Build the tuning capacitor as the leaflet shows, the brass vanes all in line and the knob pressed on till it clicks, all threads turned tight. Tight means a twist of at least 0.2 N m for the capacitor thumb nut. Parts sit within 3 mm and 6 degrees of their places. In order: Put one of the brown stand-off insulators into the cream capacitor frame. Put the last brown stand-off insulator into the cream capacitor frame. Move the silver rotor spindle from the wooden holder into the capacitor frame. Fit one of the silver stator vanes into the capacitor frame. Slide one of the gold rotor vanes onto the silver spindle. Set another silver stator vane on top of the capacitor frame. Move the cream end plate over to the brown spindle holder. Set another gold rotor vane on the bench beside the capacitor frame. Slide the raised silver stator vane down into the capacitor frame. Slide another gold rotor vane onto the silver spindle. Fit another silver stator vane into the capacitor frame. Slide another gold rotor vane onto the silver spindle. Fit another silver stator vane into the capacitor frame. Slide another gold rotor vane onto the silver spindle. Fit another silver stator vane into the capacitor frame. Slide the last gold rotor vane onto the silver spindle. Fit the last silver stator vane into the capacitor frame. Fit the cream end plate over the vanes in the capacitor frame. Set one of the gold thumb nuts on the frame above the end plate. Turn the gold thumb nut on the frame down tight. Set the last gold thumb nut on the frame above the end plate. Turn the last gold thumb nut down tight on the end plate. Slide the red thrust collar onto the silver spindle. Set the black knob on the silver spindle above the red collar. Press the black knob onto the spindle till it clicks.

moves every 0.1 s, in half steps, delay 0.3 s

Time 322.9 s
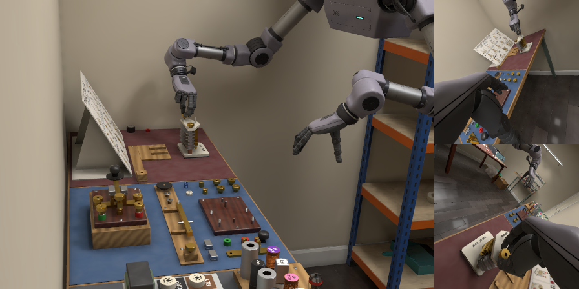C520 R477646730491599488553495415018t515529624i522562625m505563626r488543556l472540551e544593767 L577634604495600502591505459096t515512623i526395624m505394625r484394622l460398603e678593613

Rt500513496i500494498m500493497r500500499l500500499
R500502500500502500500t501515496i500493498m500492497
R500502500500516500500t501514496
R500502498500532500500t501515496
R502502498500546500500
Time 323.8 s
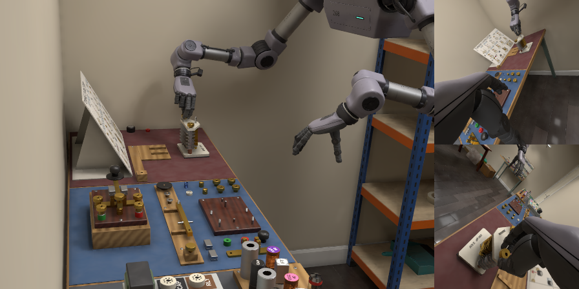C520 R477647730488599492529495404017t515530624i522562625m505563626r488543556l472540551e549596772 L577634604495600502591505459096t515512623i526395624m505394625r484394622l460398603e678593613

R500502496500566500500t501513496
R500502498500558500500i500495499
R500500498500548502500
R498498498500528502500t502515496i500494499
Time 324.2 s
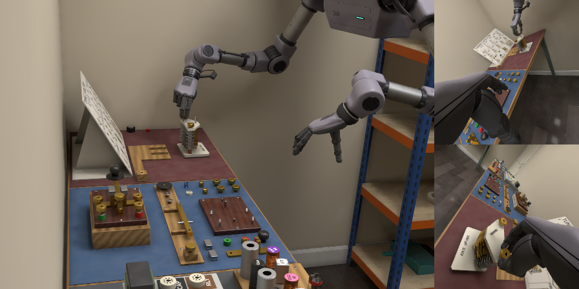C520 R477647729486599498480495402017t515530624i522561625m505563626r488543556l472540551e562601777 L577634604495600502591505459096t515512623i526395624m505394625r484394622l460398603e678593613

R498494500
Rt502512497i500496498m500493497
Rt502509498i500496499m500494498
hold
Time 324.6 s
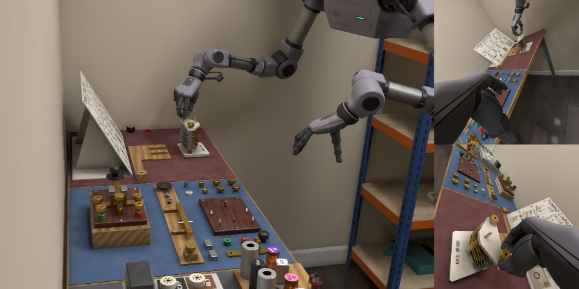C520 R477647729485599502454495411017t514530624i522561625m505563626r488543556l472540551e570605775 L577634604495600502591505459096t515512623i526395624m505394625r484394622l460398603e678593613

Ri500496499m500494497
Rt501508498i500497499m500495498
R500496500500498500500t500503499i500499499m500498499
Rt500499500i500501500m500501500
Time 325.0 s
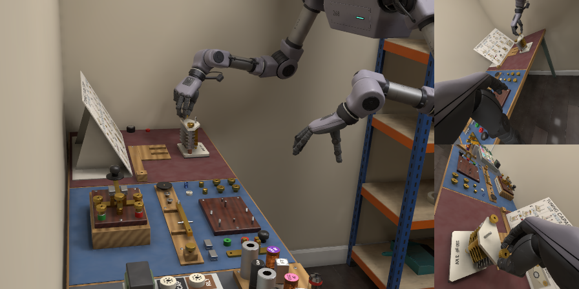C520 R477647729485599502453495412018t515529624i522562626m505563626r488543556l472540551e570605775 L577634604495600502591505459096t515512623i526395624m505394625r484394622l460398603e678593613

R498496500500494500500
R498498502500484498500t500499500i500501500m500501500
R498502502498464496500t500499500i500501500m500501500
R498502504498444494500t500497500i500503500m500503500
